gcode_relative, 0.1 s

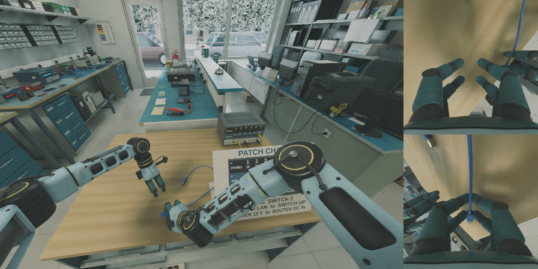R 396 133 881, 48 53 -70, -71 -24 -66, 0, tips 19 -5 129, 19 3 130, -19 10 130, -19 -13 131. L 481 207 903, -27 -24 -93, -68 -64 36, 23, tips 19 20 131, 19 -19 131, -19 -19 131, -19 19 131. Base. Camera 141 4 1469, 80 2 -60, 2 -100 0

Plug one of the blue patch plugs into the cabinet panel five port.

T2 G91 G1 X8.0 Y-9.7 Z-1.4 A2.4 B-1.7 C2.7 S23.1
